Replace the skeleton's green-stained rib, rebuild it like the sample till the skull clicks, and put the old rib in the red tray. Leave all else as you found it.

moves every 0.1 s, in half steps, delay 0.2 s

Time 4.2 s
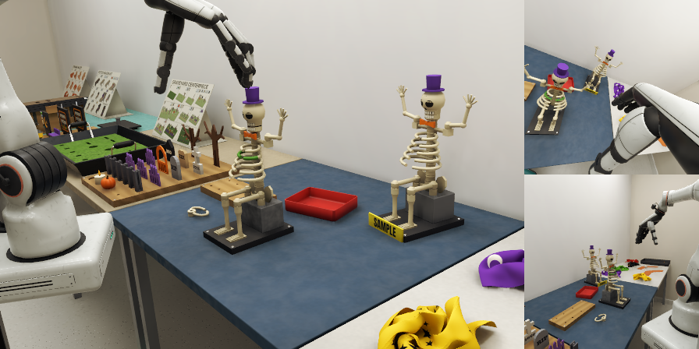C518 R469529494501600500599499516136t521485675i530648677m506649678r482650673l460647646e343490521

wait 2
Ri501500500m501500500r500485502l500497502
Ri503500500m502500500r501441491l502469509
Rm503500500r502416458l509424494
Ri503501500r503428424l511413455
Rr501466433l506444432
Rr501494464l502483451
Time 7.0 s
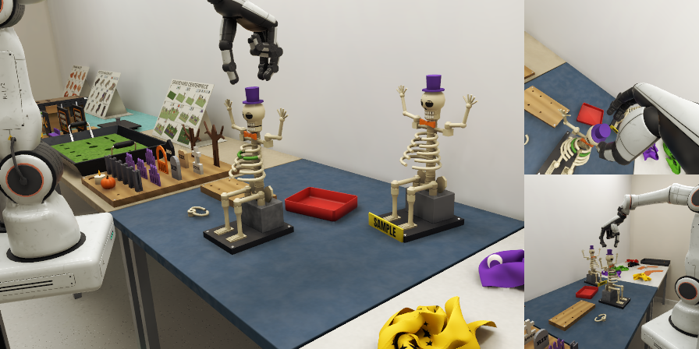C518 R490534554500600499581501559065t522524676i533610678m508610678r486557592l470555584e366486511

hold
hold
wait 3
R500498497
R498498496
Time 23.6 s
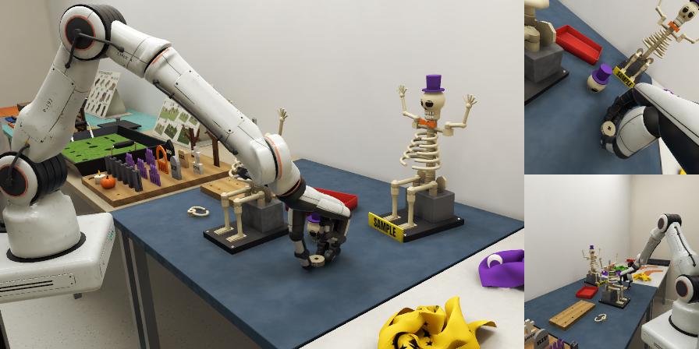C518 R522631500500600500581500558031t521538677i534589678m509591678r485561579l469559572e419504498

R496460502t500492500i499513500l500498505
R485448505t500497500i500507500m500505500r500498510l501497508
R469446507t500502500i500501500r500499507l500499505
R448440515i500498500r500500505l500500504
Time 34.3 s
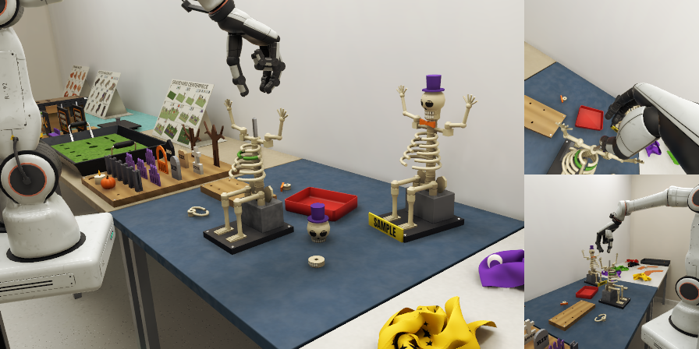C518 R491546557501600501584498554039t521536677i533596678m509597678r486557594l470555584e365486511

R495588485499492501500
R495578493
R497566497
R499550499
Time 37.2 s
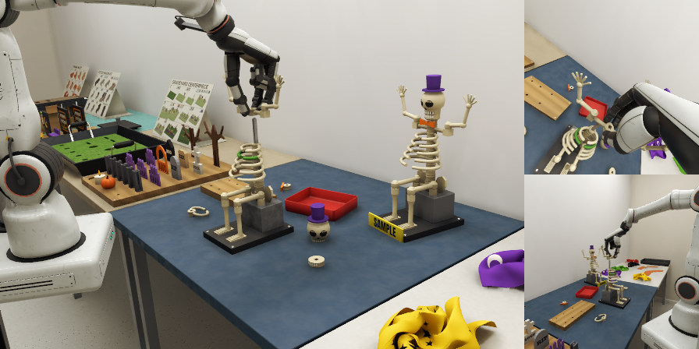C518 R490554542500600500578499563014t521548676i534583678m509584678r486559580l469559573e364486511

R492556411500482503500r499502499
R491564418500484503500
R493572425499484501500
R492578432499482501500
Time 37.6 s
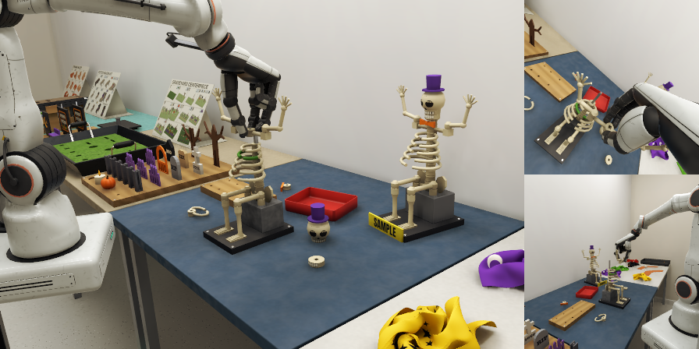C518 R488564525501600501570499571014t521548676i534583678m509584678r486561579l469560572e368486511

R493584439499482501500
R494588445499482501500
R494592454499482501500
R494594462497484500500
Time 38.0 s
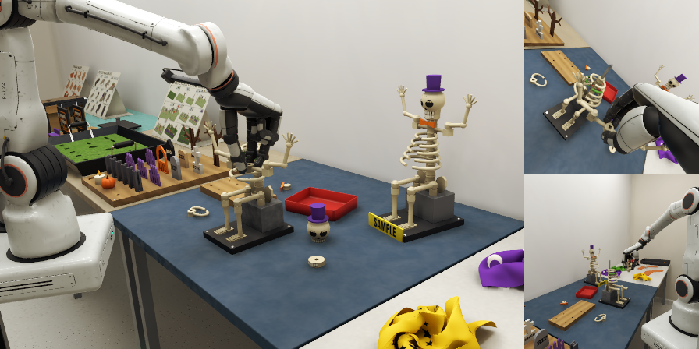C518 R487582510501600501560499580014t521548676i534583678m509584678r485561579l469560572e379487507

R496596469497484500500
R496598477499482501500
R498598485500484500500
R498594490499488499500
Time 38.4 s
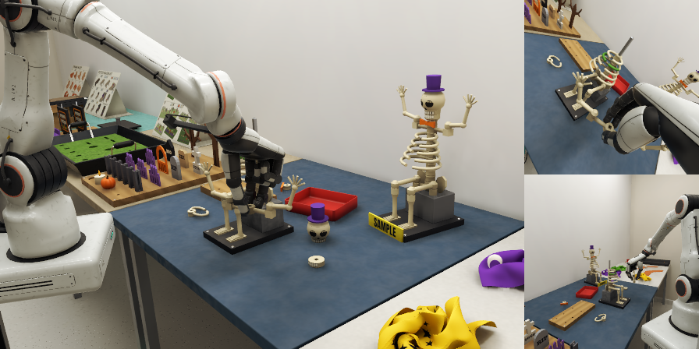C518 R486607501499600500547500588014t521548676i534583678m509584678r485561579l469560572e393490501

R497584494499492499500
R496568499
R497548500
R497530500
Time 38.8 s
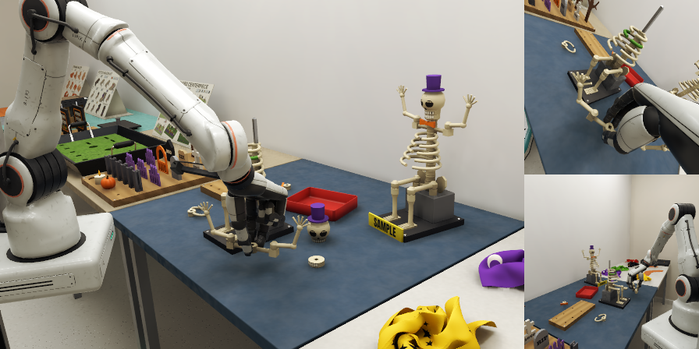C518 R486626500499600500541500591014t521548676i534583678m509584678r485561579l469560572e405496497

R497516500
hold
hold
hold
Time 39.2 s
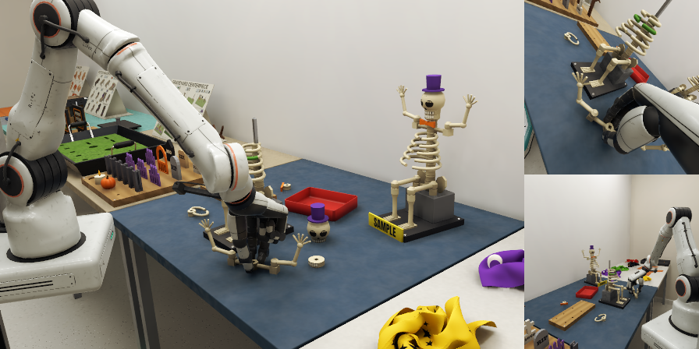C518 R486631500500600500541500591014t521548676i534583678m509584678r485561579l469560572e407497496

Rt501514496i499493498m499493497
R499496501t500505499i500498499m500497499
Rt500499500i500501500m500501500
Rt500499500i500501500
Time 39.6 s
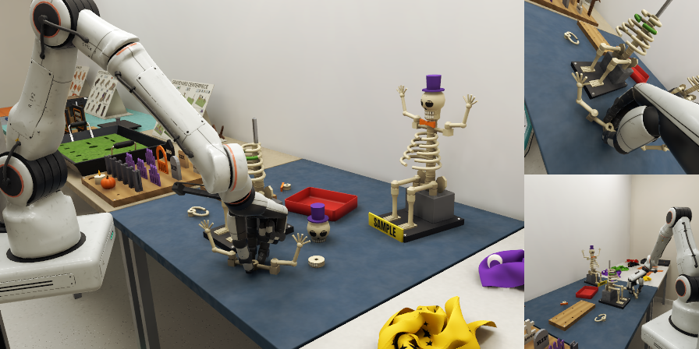C518 R486631500500600500541500591015t521548676i534584678m509584678r485561579l469560572e407497496

R500498500t500498500i499502500m500502500
R501494501t500498500i500502500m500502500
R499478501t500495500i500506500m500507500r500499502l500499502
R499456501t500494500i500507500m500507500
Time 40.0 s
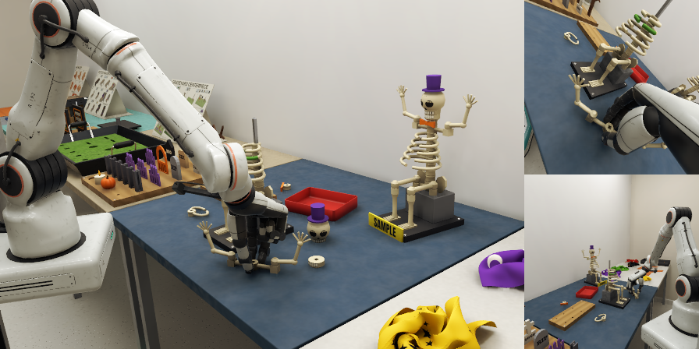C518 R486630500500600500541500591021t521545677i534586678m509587679r485561579l469560572e407497496

R500430503500502500500t500496500r500497508l501497507
R499412507500506500500r500498506l502496506
R499402516500510500500m500500499r501496506l501498508
R499398524500514500500r501498505l501499505
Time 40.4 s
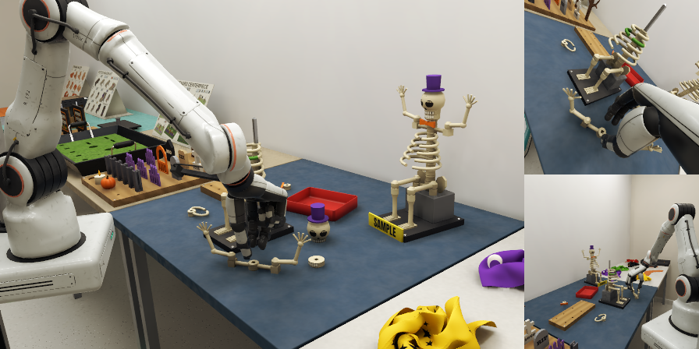C518 R487614501501600500544500590032t521540677i534593678m509593678r486558587l470556579e398492499

R503398532500516503500l500501504
R503402538500516503500r500500503l501500503
R505404545500518500500r499501502
R503408549500518500500r499501502
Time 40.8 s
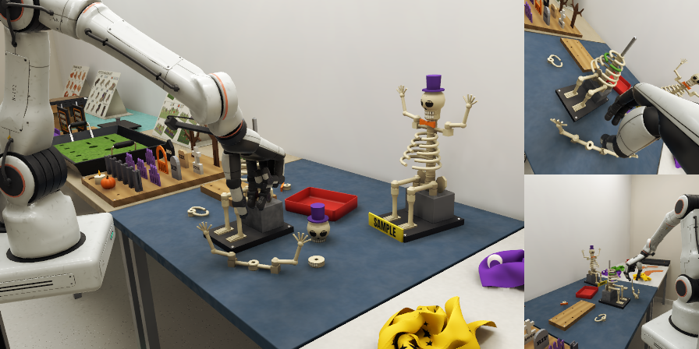C518 R487594508500600500553500585032t521540677i534593678m509593678r487556591l470556584e384488506

R503408555500516500500r500501502
R505412556501516499500
R505414562501516499500
R505418565500516500500
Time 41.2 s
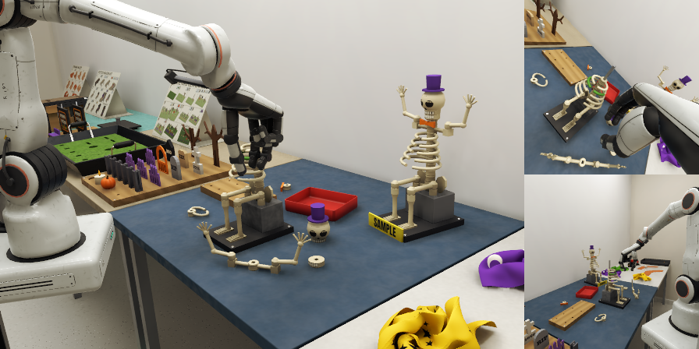C518 R488574520500600499564500577032t521540677i534593678m509593678r486557593l470556585e372486510

R507422572500516500500
R507428578501516499500
R507444583501516499500
R506462588503516500500
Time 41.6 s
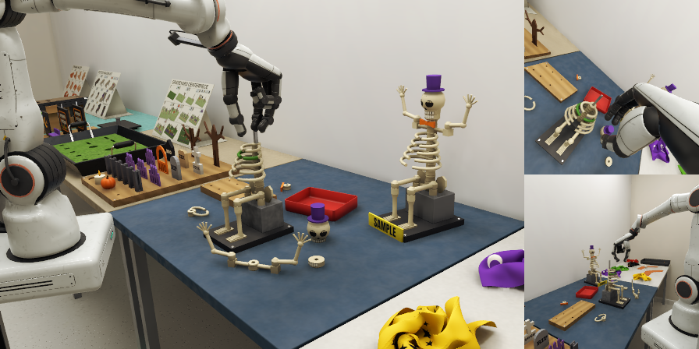C518 R490555538500600499574501567032t521540677i534593678m509593678r486557594l470556585e366486511

R506500576501514499500
R503540555503512497500
R501566531
R498576511501504499500
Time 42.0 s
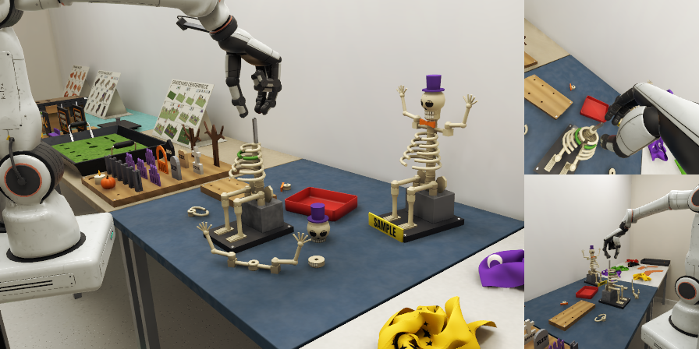C518 R491558553500600499581501559032t521540677i534593678m509593678r486557594l470556585e366486511

R497572500501502499500
R497562497
R498546496
R498528496
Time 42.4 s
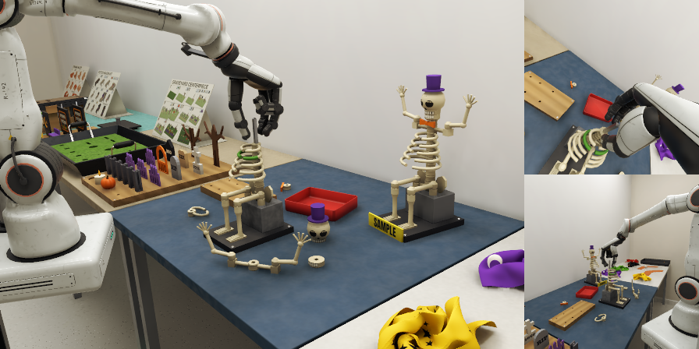C518 R491573554500600500581500558032t521540677i534593678m509593678r486557594l470556585e368486511

R497512497
hold
R499500499
hold
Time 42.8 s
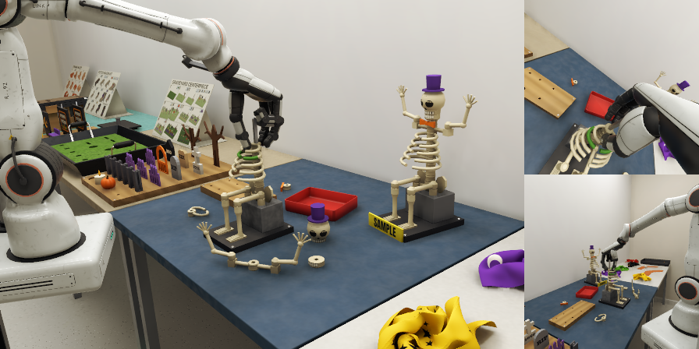C518 R491575554500600500581500558031t521541677i534593678m509593678r486557594l470556585e368486511

hold
Rt501499500
Rt501498500
hold
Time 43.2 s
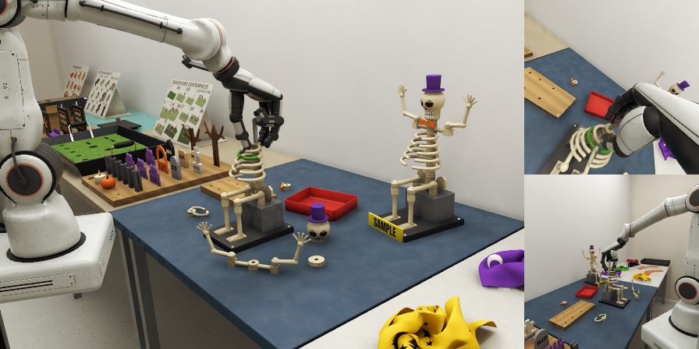C518 R491575554500600500581500558031t521541677i534593678m509593678r486557594l470556585e369486511

hold
Rt500505500i500494500m500495500
Rt500510500i500489500m500490500
Rt500511500i500488500m500489500
R500500497t500505500i500494500m500495500
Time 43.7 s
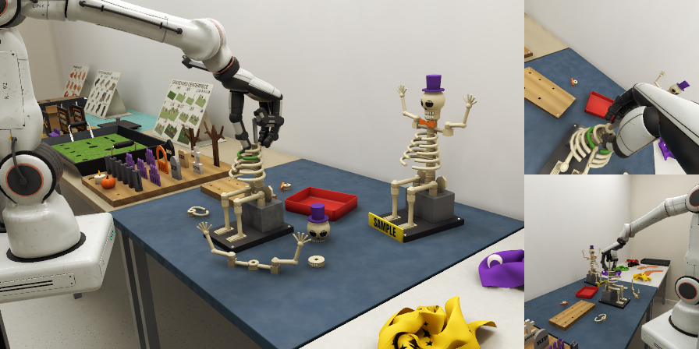C518 R491575554500600500581500558027t522542676i534590678m509590678r486557594l470556585e369486511

Rt500502499i500499499m500499499
R499500499t501509497i499497498m500497498r499501497l500500497
Rt501516495i498493497m499494497r500500496l501500496
Rt501517495m499492497r500500496
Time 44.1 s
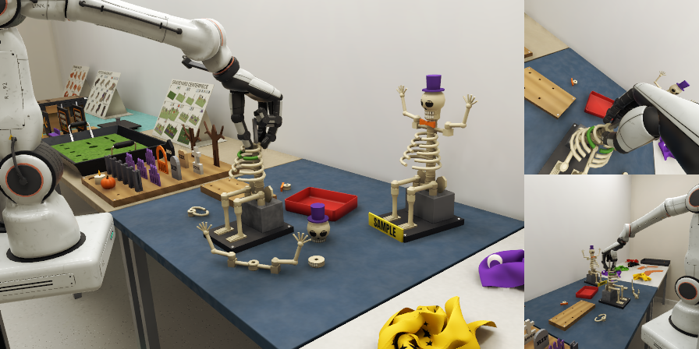C518 R491576554500600500581500558017t521546677i534584678m509585678r486557594l470556585e369486511

R499486499i499491498r500500496l501501496
R500464500t502516495i499491497m500492497r500500496l501501496
R501442499r500500496
R501428499r500501496l500501497
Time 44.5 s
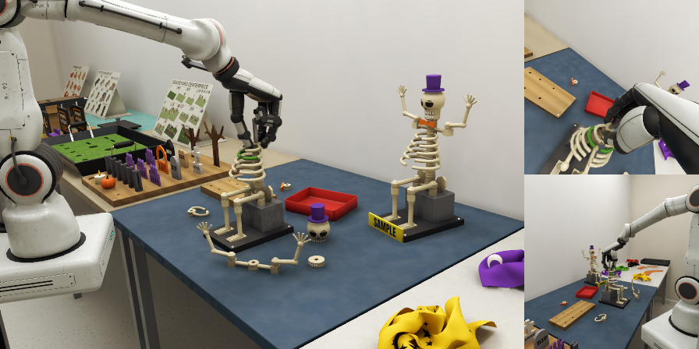C518 R491572554500600500581500558014t521548676i534583678m508584678r486557587l470556579e368486511

R501426499i498493498r499501496l500501497
R501428499
R510442493r499501497l500501497
R526464481
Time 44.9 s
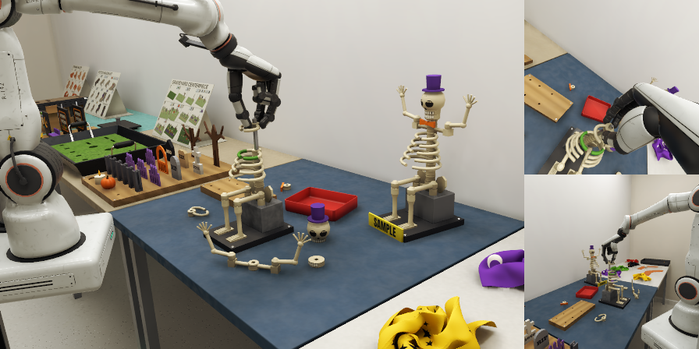C518 R491559554500600500581500558014t522548676i534583678m509584678r486558583l470558575e365486511

R547492464500498503500
R566510449501494501500r500502498l500501499
R577524443500492500500
R578534442500492500500
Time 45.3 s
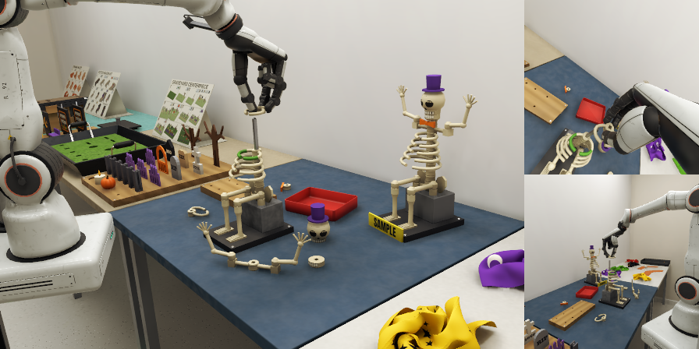C518 R498553549500600500580500559014t522548676i534583678m509584678r486558581l469558573e374486512

R573542445500492500500
R570546445501494499500
R567552448500494497500
R565560451500492497500
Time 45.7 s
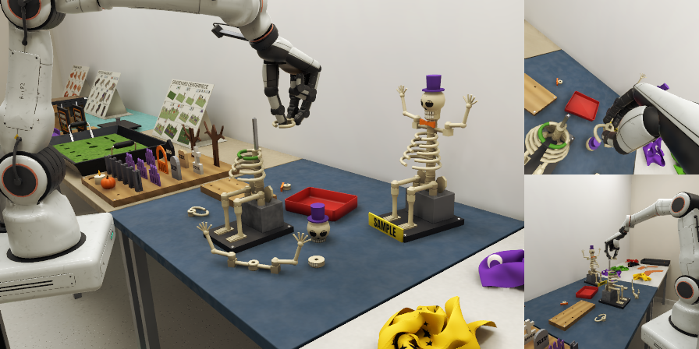C518 R516561536499600500576501565014t522548676i534583678m509584678r486560580l469559573e393490511

R558566455500492497500
R555572455500494497500
R549576461500494497500
R544582467500494497500
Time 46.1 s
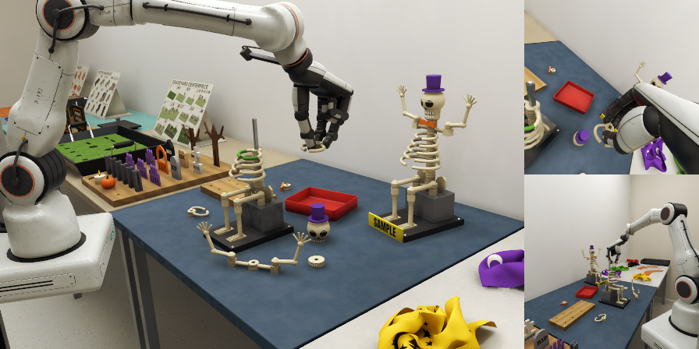C518 R532577524499600500572500570014t522548676i534583678m509584678r486560580l469559573e410497507

R537586472500492497500
R532592475500492497500
R528596479500494497500
R519596485500494497500
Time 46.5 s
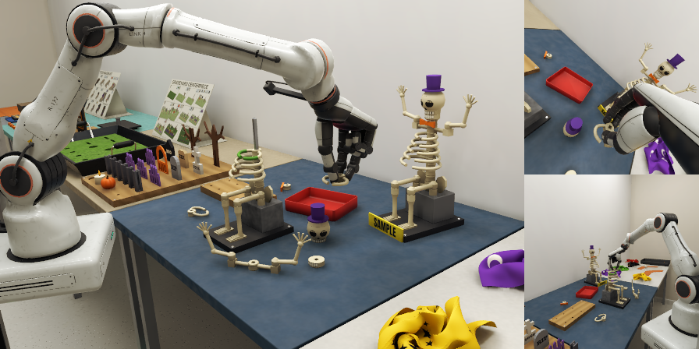C518 R541597517499600500567500574014t522548676i534583678m509584678r486560580l469559573e424507503

R512596490499494499500
R505594494499494499500
R501584499
R500568500
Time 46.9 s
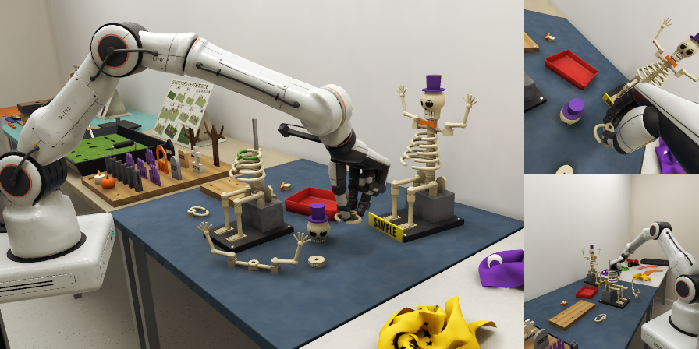C518 R545619514499600500564501577014t522548676i534583678m509584678r486560580l469559573e433516501

R499548501500500497500
R496532502
R496516502
R497504500
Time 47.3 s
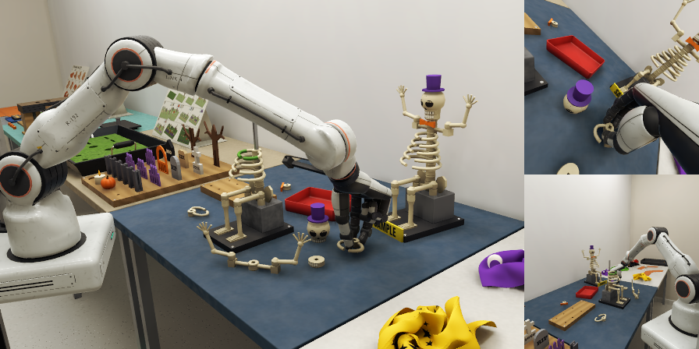C518 R545630514500600500563500577014t522548676i534583678m509584678r486560580l469559573e437520500

hold
hold
Rt501508498i499496499m500496498
R497502500t500501500i500500501m500499500
R499502501t500499500i500501500m500501500
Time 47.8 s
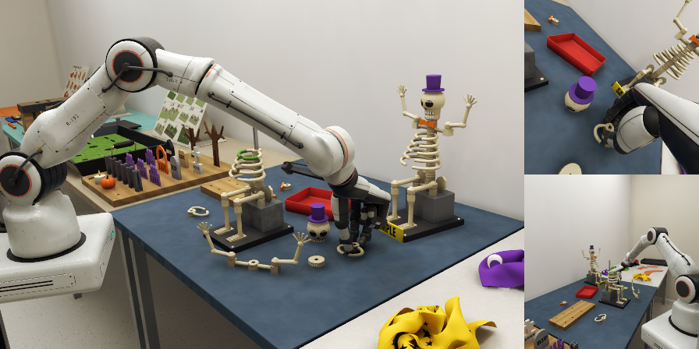C518 R545631514500600500563500577014t522548676i534583678m509584678r486560580l469559573e436520500

R500502503t500499500i500502500m500502500
Rt500499500i500504500m500503500
R500498503t500498500i500504500m500503500
R500480503t500497499i500505500m500504500
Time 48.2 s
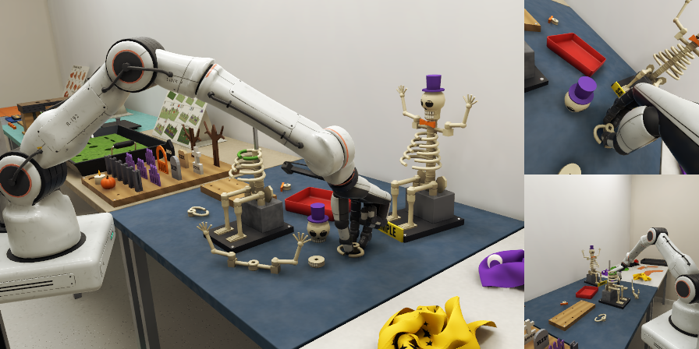C518 R545631515500600500563500577018t521545677i534583678m509586678r486560580l469559573e437520501

R497458503i500505500m500502500
R488432510500502500500t500499500i500504500r500498503l500499502
R477418519500504500500i500502500r500498509l501497507
R461414530500506500500l500498505
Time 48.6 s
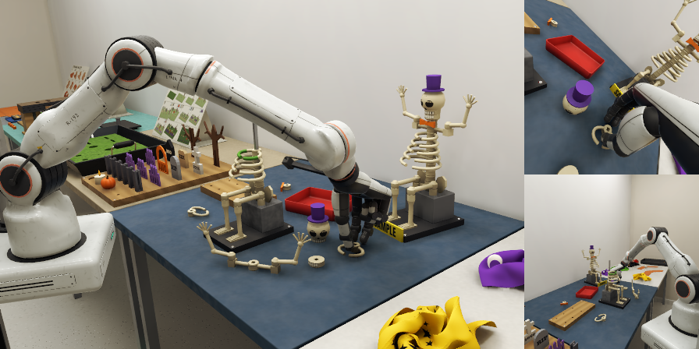C518 R544623516500600500564500577026t521542676i534590678m509590678r486559580l469559573e433516502

R448416539500508500500r500499505l501498508
R441422543499508501500r500500503l501499506
R438426543500510503500r500500503l501498504
R434428545500510503500r500500503l501500502
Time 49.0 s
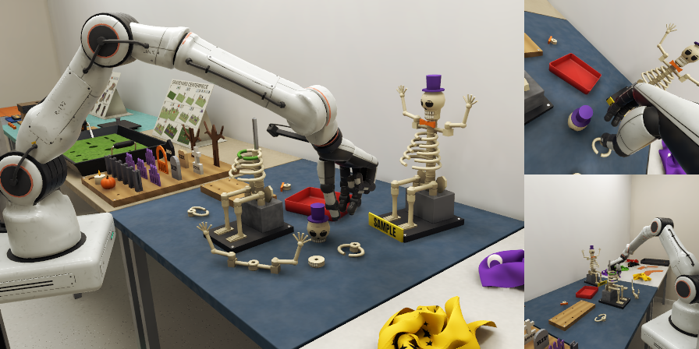C518 R536607523501600500568499574026t521543677i534590678m509590678r486557588l469556581e419503506

R432430544499508501500r500500503
R431430545500508503500r500500503
R431432545501510501500l500500501
R428434548501510501500
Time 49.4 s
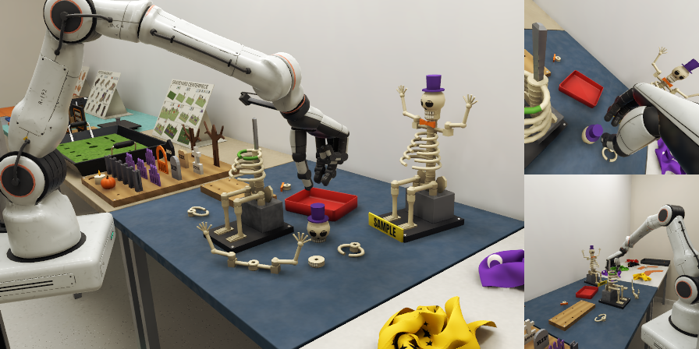C518 R520589534501600500574499568026t521543677i534590678m509590678r486557593l470556584e400492510

R427436547500508503500
R427438547500508503500
R428442548500508503500
R434452545500508503500
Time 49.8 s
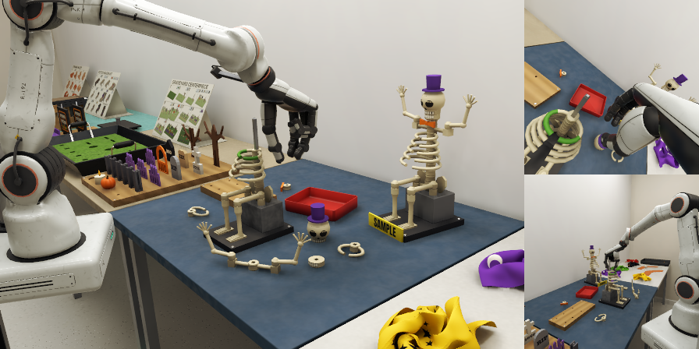C518 R506577543501600500578499563026t521543677i534590678m509590678r486557594l470556585e380487512

R441464540499506501500
R461492527
R479520516500500503500m500501500
R492544506
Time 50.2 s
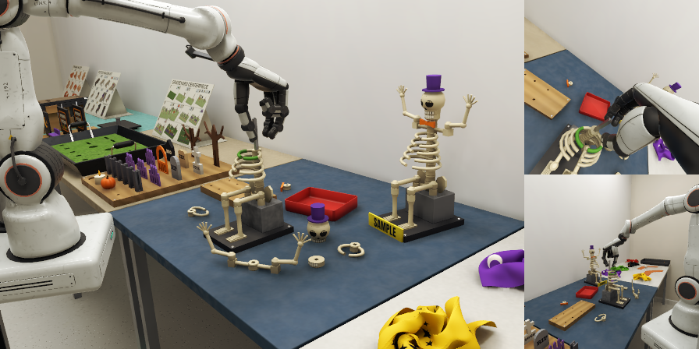C518 R492568552502600500581499558026t521543677i534590678m509590678r486557594l470556585e367486511

R497550500
R499542499
R499526499
R499510499
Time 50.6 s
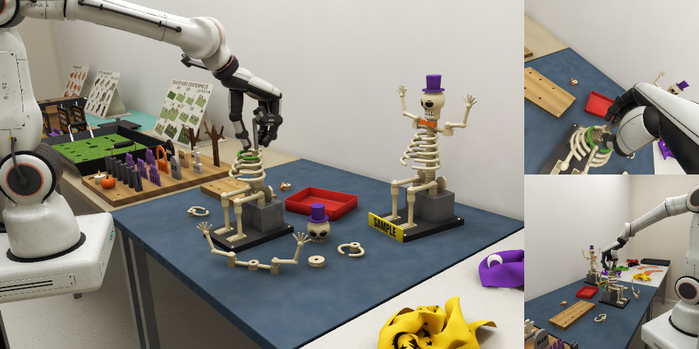C518 R491577554500600500581500558026t521543677i534590678m509591678r486557594l470556585e369486512

hold
hold
Rt500503500i500497500m500497500
Rt500508500i500492500m500491500
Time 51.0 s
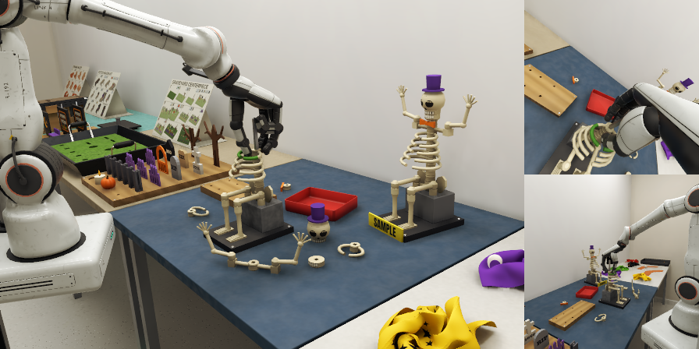C518 R491580554500600500581500558026t521543677i534590678m509591678r486557594l470556585e369486512

Rt500502500i500499500m500499500
Rt501507498i499497499m500497498r500500498l501500498
Rt501512496i499496498m500495497r500500496l501500496
Rt501514496i499493498m500493497r500500496
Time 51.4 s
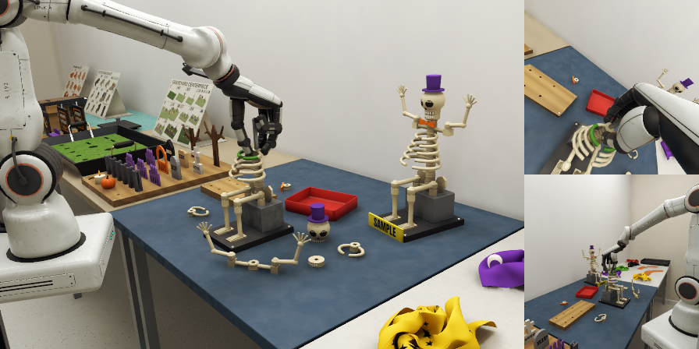C518 R491580554500600500581500558019t521547676i533587678m509587678r486557594l470556585e369486512

R499496499r500500496l501501496
R500482500t501509498i499495499m499495499r500500496l501501496
R500462500r500500496
R499446499r500501496l500501497
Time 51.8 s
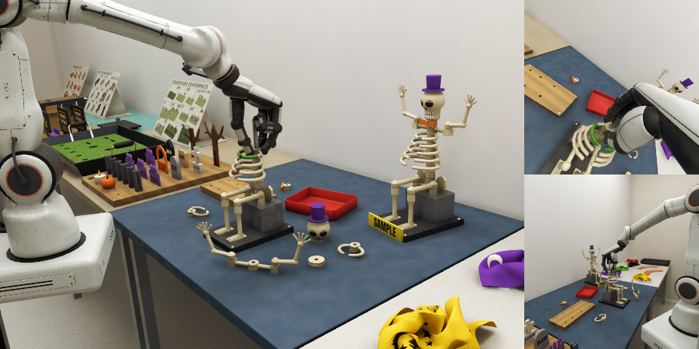C518 R491577554500600500581500558015t521549676i533585678m509586677r486557587l470557579e369486512

R500438497t501511496m500495497r500501496l500501497
R501436499t501513496i499494498m500494497r499501496l500501497
R500436500t501515495i499493497r499501496l500501497
R500434500l500501497
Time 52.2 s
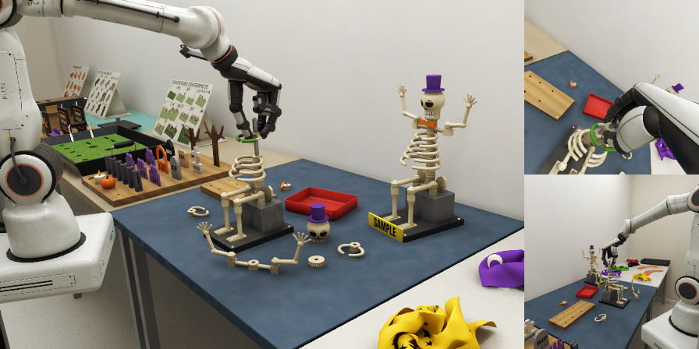C518 R491564554500600500581500558015t522549676i533585678m508585677r486558583l470558575e366486511

R503434500500502500500i499493498m500493498r500502498l500501498
R517434511500508500500
R535436524500516500500
R554460536500524500500m500493497r499502499
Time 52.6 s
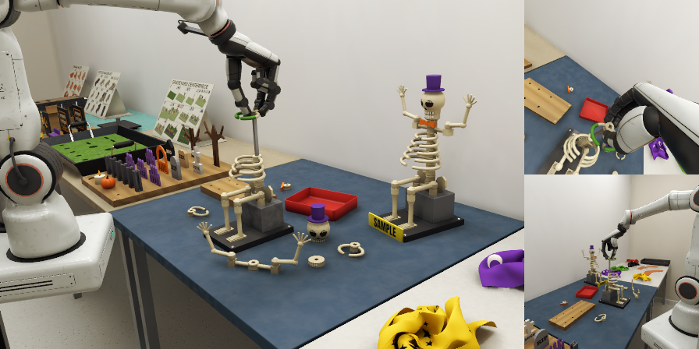C518 R492551555501600500583499556014t521549676i533585678m509585678r486559580l469559573e366486511

R568486547500532500500
R574512552500536500500
R568530550501536499500
R564546546500536497500
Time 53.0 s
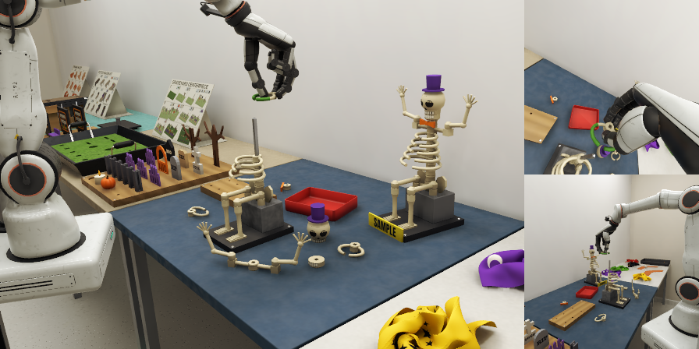C518 R506547564499600500593501536014t521549676i533585678m509585678r485561580l469559572e379487515

R560556542498534496500
R552564538500534497500
R545570534501536496500
R539578528500536494500
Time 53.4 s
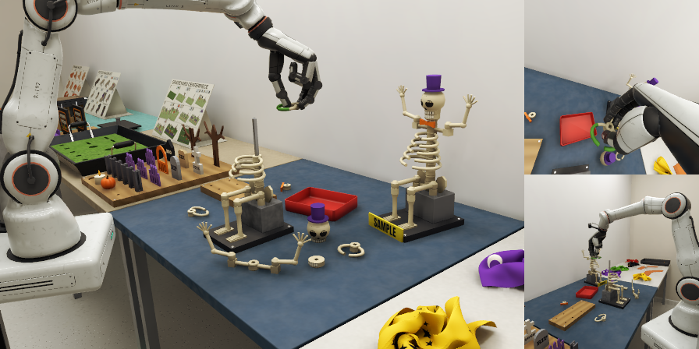C518 R520559574498600500600502509014t521549676i533585678m509585678r485561580l469559572e394491523

R532582524500534497500
R528584520500534497500
R525588517500536497500
R520590513499536499500
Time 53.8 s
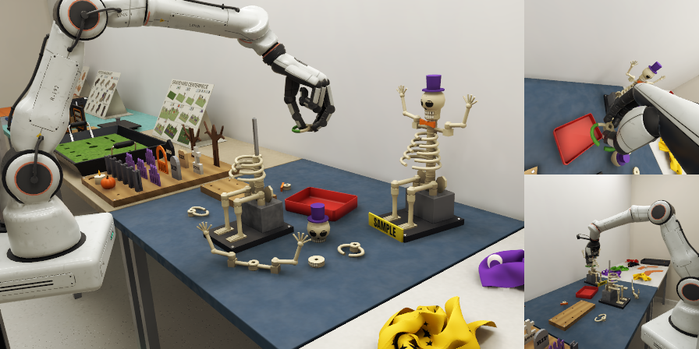C518 R529580580499600501598501478014t521549676i533585678m509585678r485561580l469559572e405497532

R516592509499536499500
R512594508500536497500
R507590507499534499500
R506588503499534499500
